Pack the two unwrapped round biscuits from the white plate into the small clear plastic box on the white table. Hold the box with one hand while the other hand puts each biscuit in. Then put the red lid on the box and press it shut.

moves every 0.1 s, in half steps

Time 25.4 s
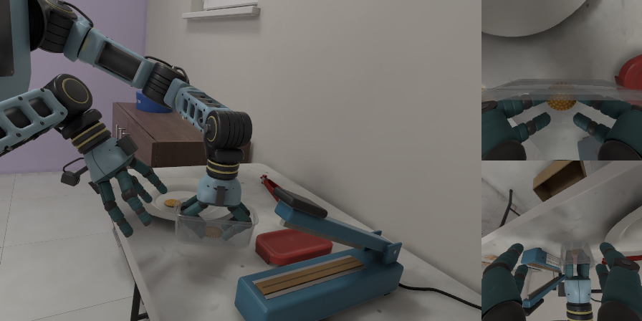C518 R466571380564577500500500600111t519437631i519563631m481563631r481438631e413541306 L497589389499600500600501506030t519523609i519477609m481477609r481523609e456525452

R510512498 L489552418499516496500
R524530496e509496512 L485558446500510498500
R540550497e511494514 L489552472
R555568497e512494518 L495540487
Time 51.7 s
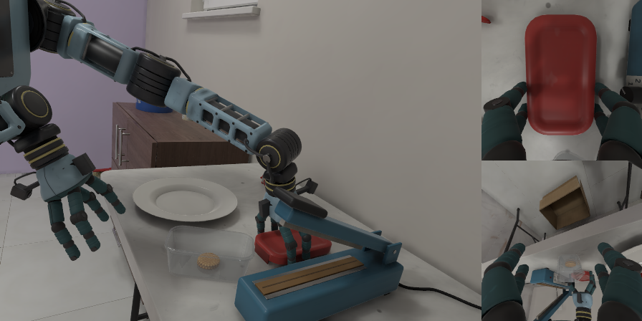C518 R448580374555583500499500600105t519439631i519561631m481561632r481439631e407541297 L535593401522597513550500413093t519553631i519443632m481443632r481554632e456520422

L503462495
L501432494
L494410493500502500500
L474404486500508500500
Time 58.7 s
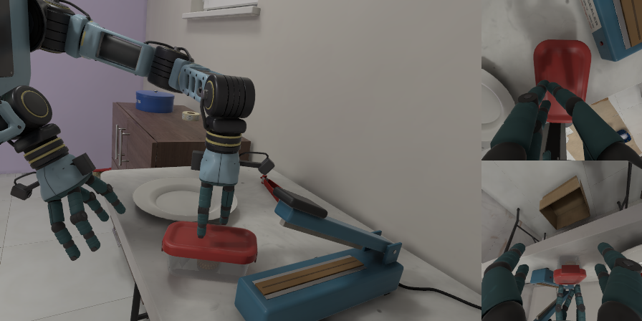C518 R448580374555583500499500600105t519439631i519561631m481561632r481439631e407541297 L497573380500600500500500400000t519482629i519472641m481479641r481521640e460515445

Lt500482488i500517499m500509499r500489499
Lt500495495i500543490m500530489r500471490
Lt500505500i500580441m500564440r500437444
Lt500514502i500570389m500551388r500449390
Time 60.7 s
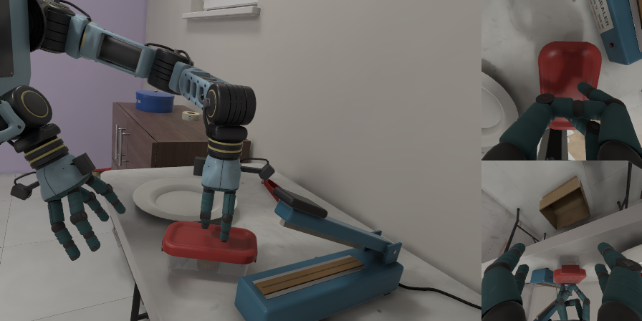C518 R448580374555583500499500600105t519439631i519561631m481561632r481439631e407541297 L498577383500600500500500400000t519530633i519534583m481495628r481503627e460516447

L501516498i500490435r500478385
L501516498t500484498i500488435m500523386
L501514498i500486434m500524388
L501514498t500484498i500489438m500523390r500480389
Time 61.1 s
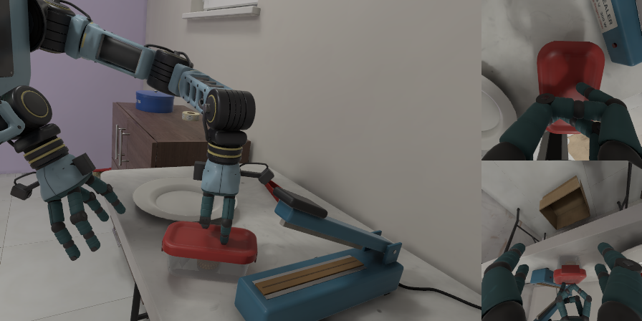C518 R448580374555583500499500600105t519439631i519561631m481561632r481439631e407541297 L498579383501600500500500400000t519528632i519534583m481495621r481503619e460517447

L501512498i500487435
L501512498t500483498i500489438m500528394r500476393
L501502498t500481497i500492440m500526394r500478393
Lt500479497i500490438m500524391r500479393
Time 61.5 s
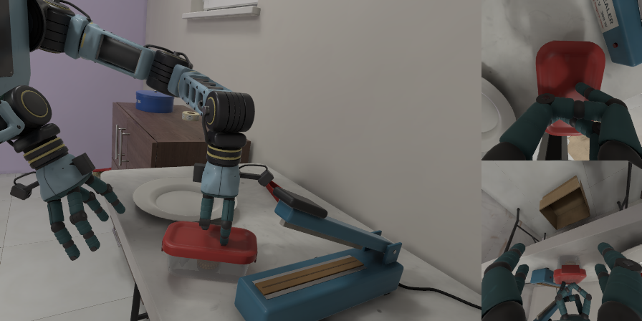C518 R448580374556583500499500600105t519439631i519561631m481561632r481439631e407541297 L498579383501600500500500400000t519527631i519534583m481494620r481502619e460517447

Lt500476497i500488437r500481390
Lt500474496i500491438m500528394r500476393
Lt500471495i500488436m500526394r500479393
Lt500472496i500492438m500525391
Lt500474496i500489436m500524391r500481390
L501508498t500474496i500492439m500528394r500477393
L501514498i500490437m500526394r500479393
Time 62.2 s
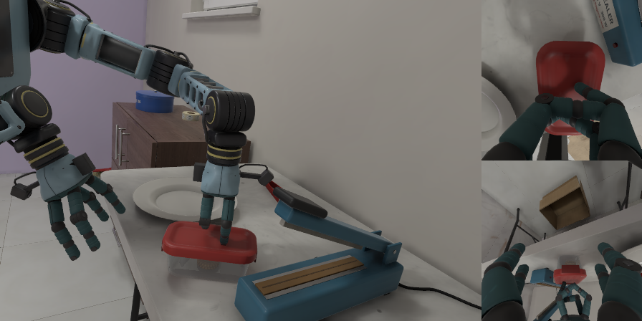C518 R448580374555583500499500600105t519439631i519561631m481561632r481439631e407541297 L498579383501600500500500400000t519526632i519533583m481494620r481502619e460517447

L501520498i500492439m500525391r500480393
L501524498i500494439m500524391r500481390
L502526500i500490436m500528394r500477393
L502526500i500492439m500526394r500479393
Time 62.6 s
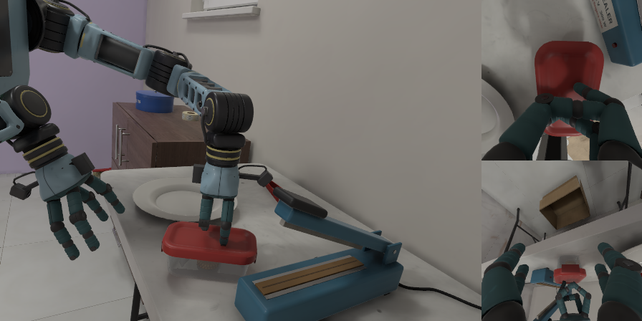C518 R448580374556583500499500600105t519439631i519561631m481561632r481439631e407541297 L498580383502600499500499400000t518524631i519533583m481494620r481502618e459518447

Lt500475496i500494438m500525391r500480393
L502528501t500475496i500495441m500524391r500481390
L502530501i500491438m500528394r500477393
Li500493440m500526394r500479393
Li500491437m500525392r500480393
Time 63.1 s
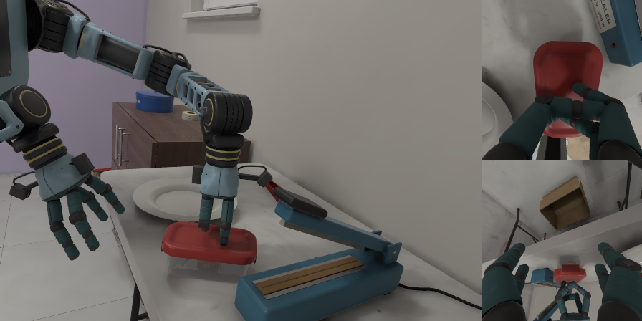C518 R448580374556583500499500600105t519439631i519561631m481561632r481439631e407541297 L498580382502600498500497400000t518523631i519533583m481494620r481502618e459518447

Lt501475496i500492440m500524391r500481390
Li500494439m500528394r500477393
Li500490437m500526394r500479393
L503530503i500492439m500525392r500480393
Li500494439m500524391r500481390
Li500496441m500528394r500477393
Li500492438m500526394r500479393
L503528503i500493440m500525392r500480393
L503514503i500491438m500524391r500482390
L501498504i500493440m500528394r500477393
L491488504i500495439m500526394r500479393
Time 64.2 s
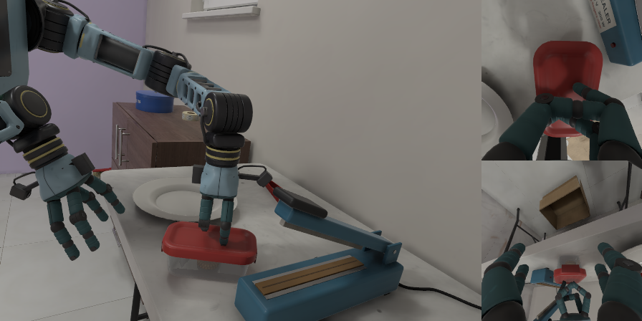C518 R448580374556583500499500600105t519439631i519561631m481561632r481439631e408541297 L498580383502600498500498400000t519524631i519533583m481494620r481502618e459518447

L477480506i500491437m500525392r500480393
L447480510i500492439m500524391r500482390
L421486514502500501500t500481495i500495439m500528394r500477393
L419500515t499483495i500496441m500526394r500479393
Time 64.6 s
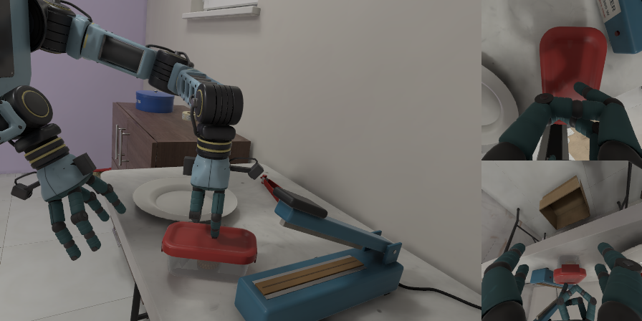C518 R448580374555583500499500600105t519439631i519561631m481561632r481439631e408541297 L491577384501600500500500400000t519525632i519533583m481494620r481502618e459517452

L435512511t499484495i500492438m500525392r500480393
L460518505i500493441m500524391r500482390
L480520503i500490439m500528394r500477393
Li500492441m500526394r500479393
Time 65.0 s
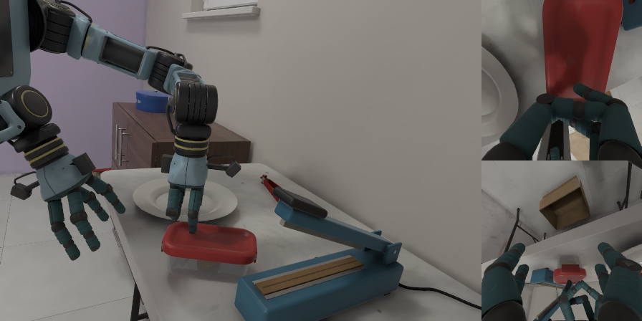C518 R448580374555583500499500600105t519439631i519561631m481561632r481439631e407541297 L483579386501600500500500400000t518524629i519534582m481494620r481502618e458518456

Li500489438m500525392r500480393
Li500491440m500524391r500482391
Li500494442m500529394r500477393
Li500491439m500526394r500479393
Li500489438m500525392r500480393
L501504496i500491441m500524391r500482391
L501508496i500489438m500529394r500477393
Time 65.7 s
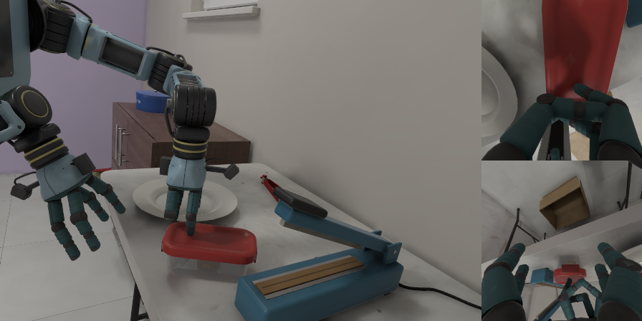C518 R448580374555583500499500600105t519439631i519561631m481561632r481439631e407541297 L482579386500600500500500400000t518524629i519534582m481494620r481501618e458519456

L501514498i500491441m500526394r500479393
L501518498i500494442m500525392r500480393
L501520498i500492441m500524391r500482391
L502524500t500482498i500490439m500529394r500477393
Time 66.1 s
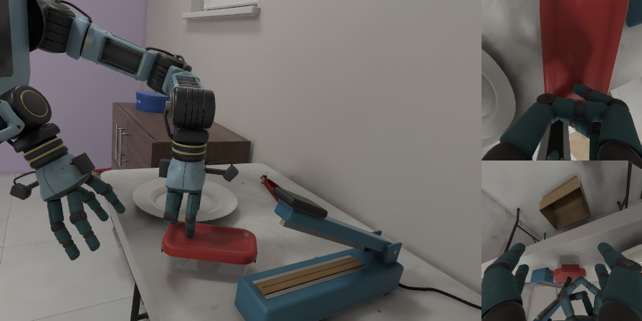C518 R448580374556583500499500600105t519439631i519561631m481561632r481439631e407541297 L482581386501600499500499400000t518523628i519534582m481494620r481501618e458519456

L502526500t501480499i500493440m500526394r500479393
L502526501t501478499i500489438m500525392r500480393
L502528501t501476498i500493440m500524391r500482391
Lt501475498i500490438m500529394r500477393
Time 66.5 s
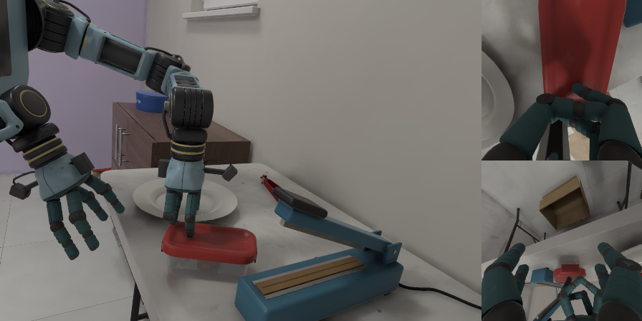C518 R448580374556583500499500600105t519439631i519561631m481561632r481439631e407541297 L482581386502600498500498400000t519522628i519534582m481494620r481501618e458519456

L504530501i500492441m500526394r500479393
Li500491440m500525392r500480393
Li500495440m500524391r500482391
Li500491437m500529394r500477393
Li500493440m500526394r500479393
Li500495439m500525392r500480393
Li500496442m500524391r500482391
Li500492438m500529394r500477393
Li500493441m500526394r500480393
Li500491438m500525392
L503512505i500493441m500524391r500482391
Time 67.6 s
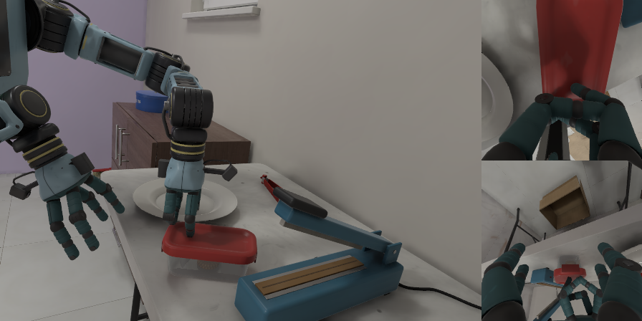C518 R448580374556583500499500600105t519439631i519561631m481561632r481439631e408541297 L482580385502600497499497400000t519520629i519533583m481494620r481501618e458519457

L505492503i500495440m500529394r500477393
L518476498i500490437m500526394r500480393
L536462487t501476496i500493439m500525392
L556460475t500479496i500495439m500524391r500482391
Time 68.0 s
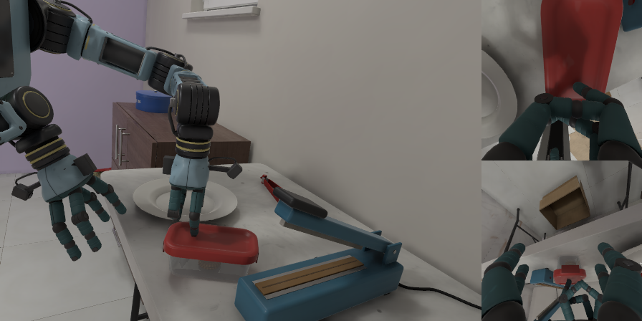C518 R449580374555583500499500600105t519439631i519561631m481561632r481439631e408541297 L485578386500600499500499400000t519524631i519532583m481494620r481501618e458518455

L570468467t499483496i500496441m500529394r500477393
L570482467t499484495i500492438m500527394r500480394
L560492474t499485496i500494440m500526392r500483393
L539498483i500491438m500525391r500479395
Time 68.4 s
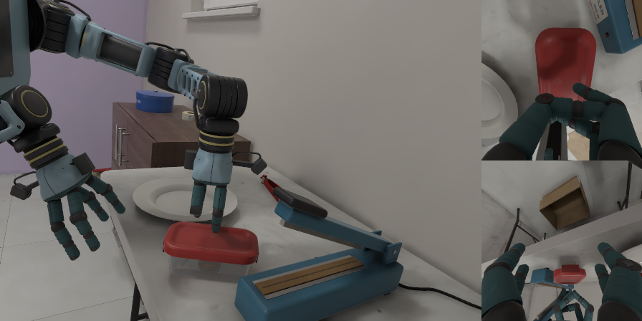C518 R448580374555583500500500600105t519439631i519561631m481561632r481439631e408541297 L495573381500600500500500400000t519523629i519533582m481493621r481500615e460515447

Li500492441m500529394r500481395
Li500494441m500527394r500483393
Li500490438m500526392r500479395
Li500492440m500525392r500482395
Li500494440m500529394r500484393
Li500490439m500526393r500482394
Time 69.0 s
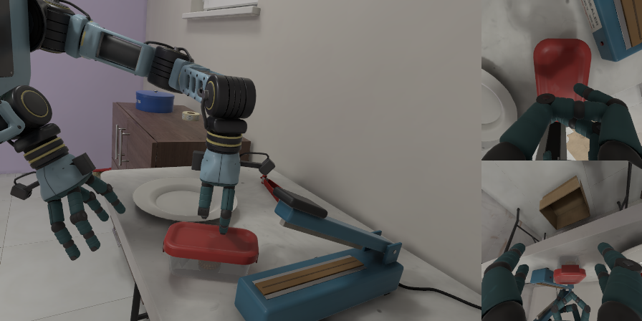C518 R448580374555583500499500600105t519439631i519561631m481561632r481439631e407541297 L497573380500600500500500400000t518525629i519534582m481493621r481500615e460515445

Lt500492500i500501457m500537411r500468411
Lt500510502i500508499m500546452r500461453
Lt500529499i500486540m500525493r500480494
Lt500539494i500447558m500482516r500522518
Lt500530493i500398548m500441506r500574510
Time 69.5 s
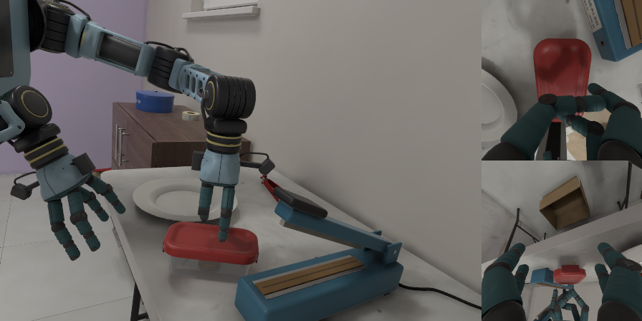C518 R448580374555583500499500600105t519439631i519561631m481561632r481439631e407541297 L497573380500600500500500400005t518551629i519530610m481490630r481499623e460515445

Lt500517496i500404522m500443502r500574506
Lt500505500i500438500m500456497r500558497
Lt500501502m500477493r500524493
Lt500499503i500488496m500490497r500506498
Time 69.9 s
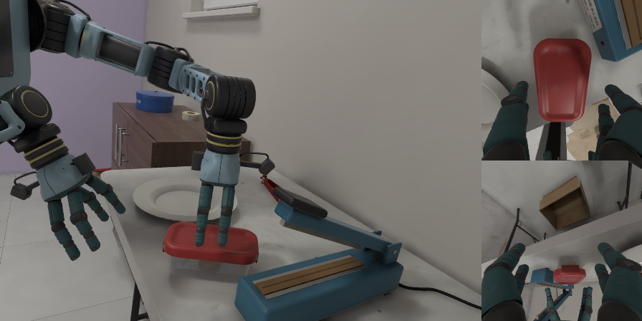C518 R448580374555583500499500600105t519439631i519561631m481561632r481439631e407541297 L497573380500600500500500400112t518568626i519440635m481436633r481569631e460515445

hold
Lt500499502r500498500
Lt501499502m500501500
Lm500502500r500498500
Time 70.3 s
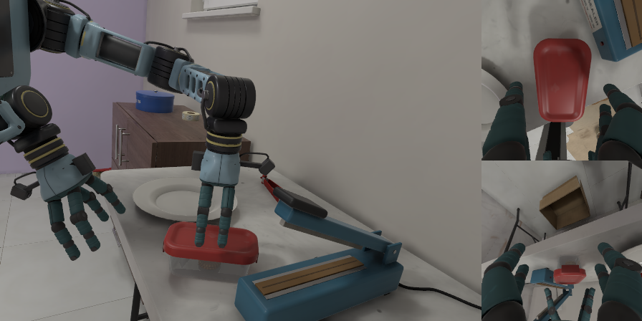C518 R448580374555583500499500600105t519439631i519561631m481561632r481439631e407541297 L497573380500600500500500400112t518567629i519434633m481431631r481569631e460515445

L503508497i500500499r500499500
L503516497t500499501r500499500
L504532499m500501500r500499500
L504546499r500499500
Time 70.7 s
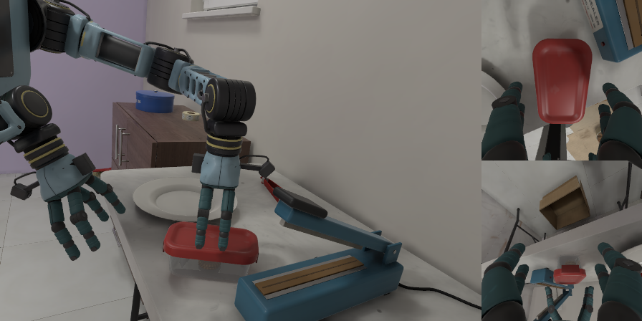C518 R448580374555583500499500600105t519439631i519561631m481561632r481439631e407541297 L497575380500600500500500400112t519567630i519434632m481433631r481567631e460516445

L502552500
L501548498t500500501i500500499r500499500
L501538498
L501526498
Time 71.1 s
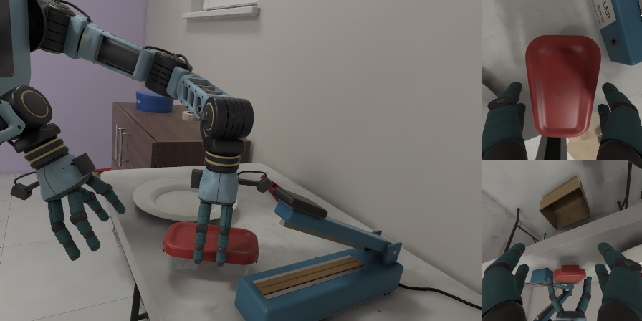C518 R448580374555583500499500600105t519439631i519561631m481561632r481439631e407541297 L497582380500600500500500400112t519567631i519434631m481434632r481566631e459519444

hold
hold
hold
hold
Lt500494500i500506500m500506499r500494500
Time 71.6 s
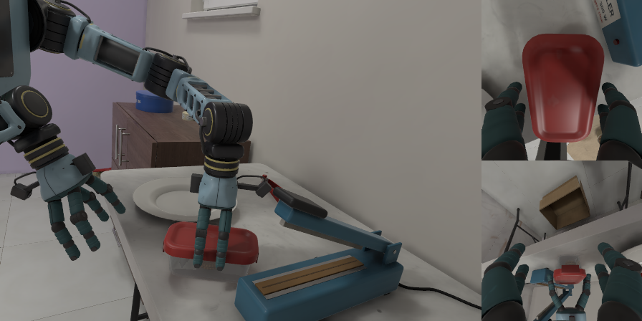C518 R448580374555583500499500600105t519439631i519561631m481561632r481439631e407541297 L497584380500600500500500400112t519566631i519434631m481434632r481566631e459519444

Lt500488500i500512500m500512499r500488500
Lt500488500i500512500r500488500
Lt500489500i500511500m500511500r500489500
Lt499500500i500501500m500501500r500499500
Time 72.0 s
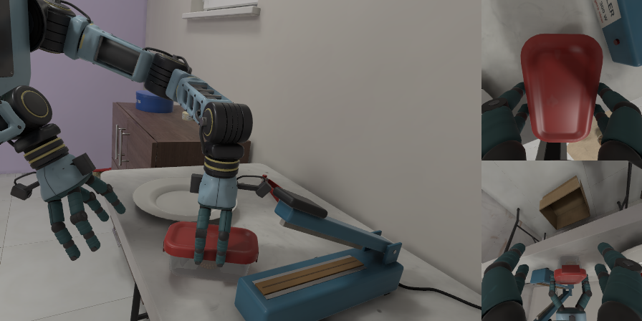C518 R448580374555583500499500600105t519439631i519561631m481561632r481439631e407541297 L497584380500600500500500400096t518556631i519444631m481444631r481556631e459519444

Lt500498501i500506502m500506502r500495502
Lt500494502i500512503m500512503r500489503
Lt500491502i500514503m500514503r500487503
Li500513502r500487502
Lt500492501
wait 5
L503502497
L503498497
L503494497
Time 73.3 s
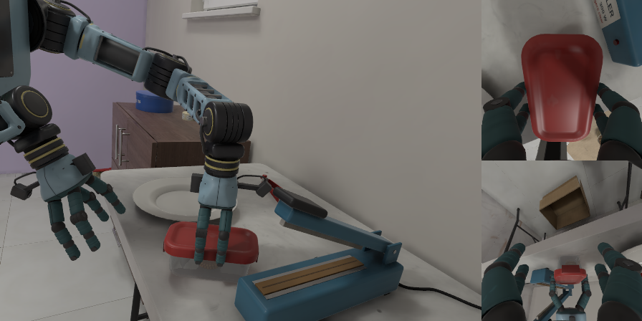C518 R448580374555583500499500600105t519439631i519561631m481561632r481439631e407541297 L497583380500600500500500400093t519554632i519445632m481445632r481555632e459519444

L501490496
hold
L501494498
hold
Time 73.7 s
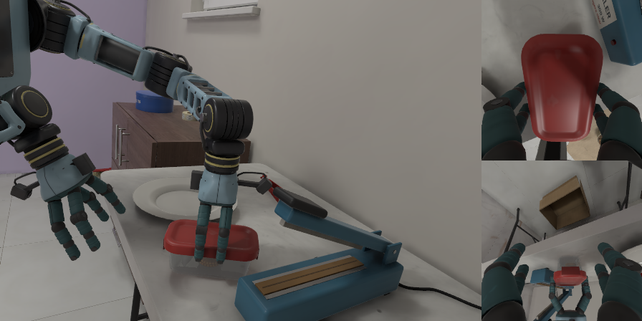C518 R448580374555583500499500600105t519439631i519561631m481561632r481439631e407541297 L497582380500600500500500400093t519554632i519445632m481445632r481555632e459519444

hold
hold
L501506498
L501510496
L501514498
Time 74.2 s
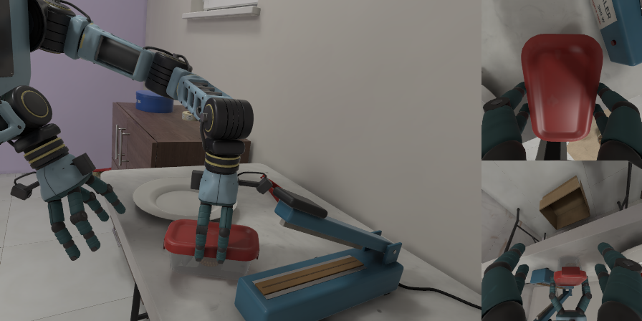C518 R448580374555583500499500600105t519439631i519561631m481561632r481439631e407541297 L497582380500600500500500400093t519554632i519445632m481445632r481555632e459519444

L501512498
L501510498
hold
hold
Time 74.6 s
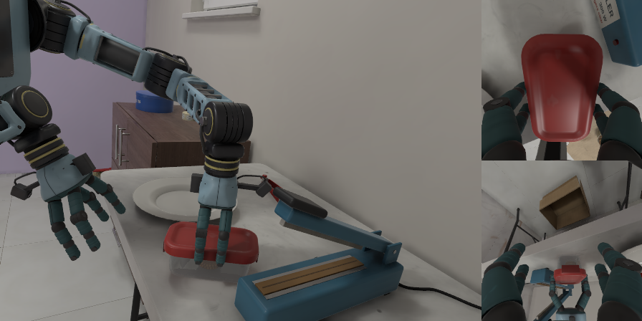C518 R448580374555583500499500600105t519439631i519561631m481561632r481439631e407541297 L497583380500600500500500400093t519554632i519445632m481445632r481555632e459519444

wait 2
Lt500494501i500510501m500509501r500491501
Lt500498501i500503501m500503501r500497501
Lt500501500i500499500m500499500r500501500
Lt500503500i500497500m500497500r500503500
Lt500505500i500495500m500495500r500505500
Lt500510500i500491500m500491500r500509500
Lr500508499
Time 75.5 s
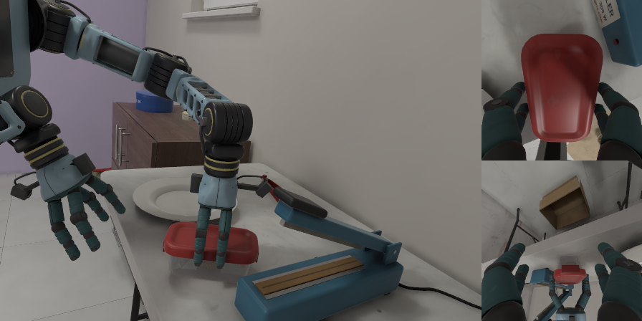C518 R448580374555583500499500600105t519439631i519561631m481561632r481439631e407541297 L497584380500600500500500400105t519561632i519439632m481439632r481560632e459519444

Lt500505499i500495499m500495499
hold
hold
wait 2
L501498498
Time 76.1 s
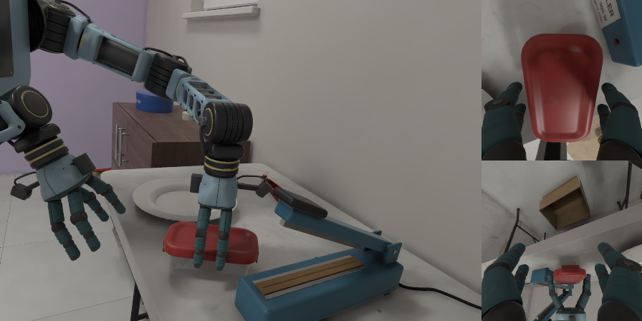C518 R448580374555583500499500600105t519439631i519561631m481561632r481439631e407541297 L497584380500600500500500400112t518566631i519434631m481434631r481566631e459519444

L501476498
L501448498
L501418504
L497398513
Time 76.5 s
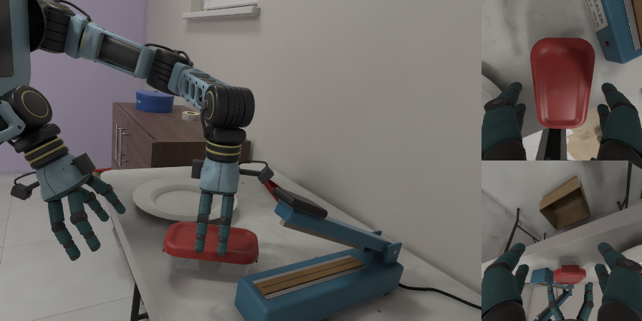C518 R448580374555583500499500600105t519439631i519561631m481561632r481439631e407541297 L497575381500600500500500400112t518566631i519434631m481434631r481566631e460516445

L489400542
L480410572
L473426597
L470438608
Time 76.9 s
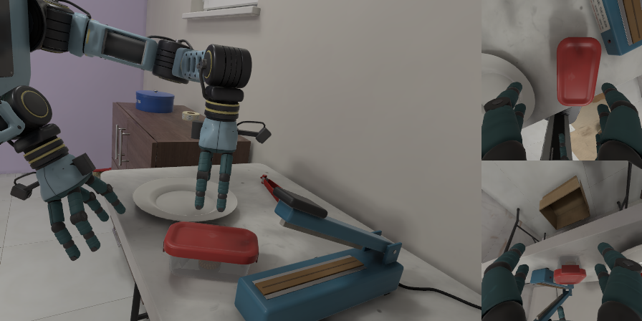C518 R448580374555583501499500600105t519439631i519561631m481561632r481439631e407541297 L494561392501600500500500400112t518566631i519434631m481434631r481566631e460511456

L470448601
L475458586
L483474557
hold
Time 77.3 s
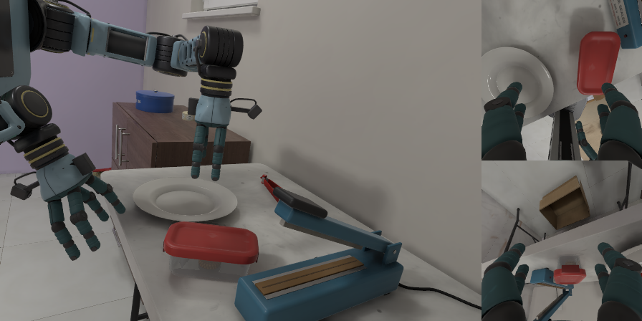C518 R448580374555583500499500600105t519439631i519561631m481561632r481439631e407541297 L490554405501600500500500400112t518566631i519434631m481434631r481566631e456508470

hold
hold
hold
hold
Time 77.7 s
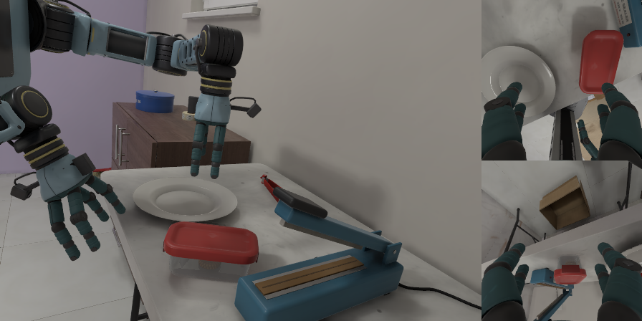C518 R448580374555583500499500600105t519439631i519561631m481561632r481439631e407541297 L490554406500600500500500400112t518566631i519434631m481434631r481566631e455507471

hold
hold
hold
hold
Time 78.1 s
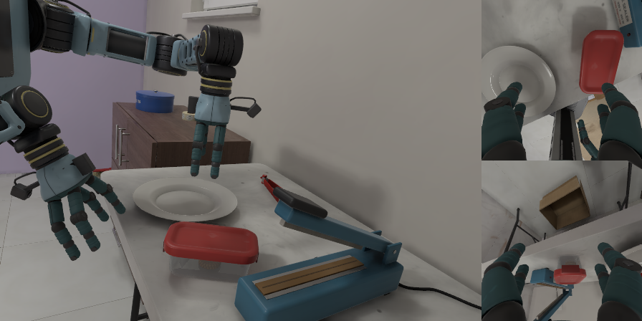C518 R448580374555583500499500600105t519439631i519561631m481561632r481439631e407541297 L490554406500600500500500400112t518566631i519434631m481434631r481566631e455507471

hold
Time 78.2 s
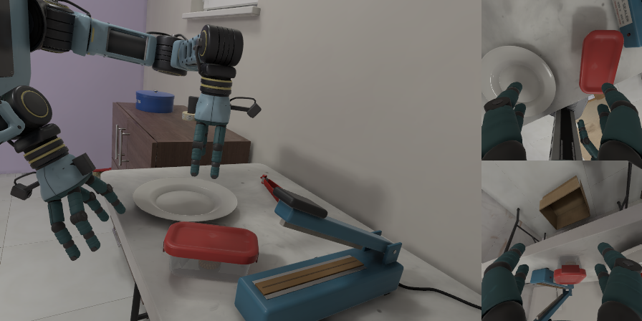C518 R448580374555583500499500600105t519439631i519561631m481561632r481439631e407541297 L490554406500600500500500400112t518566631i519434631m481434631r481566631e455507471

hold
hold
hold
hold
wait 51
done
